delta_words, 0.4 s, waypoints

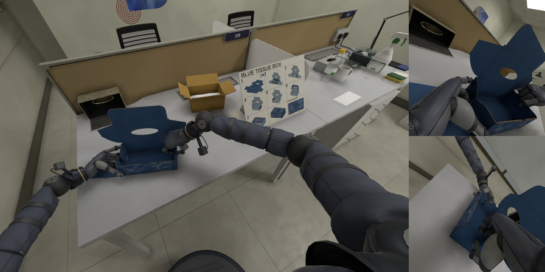R -129 562 409, -16 98 13, -98 -14 -16, 3, tips 19 34 106, 19 58 108, 6 46 61, -10 43 56, -22 42 51. L -335 571 383, 94 29 16, 16 2 -99, 88, tips 14 21 119, 23 -122 116, 6 -43 74, -9 -40 66, -20 -39 59. Base. Head -12 48. Camera 607, 0 74 67, 100 0 0

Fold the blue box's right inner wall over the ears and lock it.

R left 1 down 21 away 1 tipnear 1 tipright 1 close 3t499503499i500499498m500499503r500500500l501500500 L right 1 down 8 tipnear 1 tipright 1 close 3t500499501i500505503m500500499r500500500l499500500 B500500500 E499500
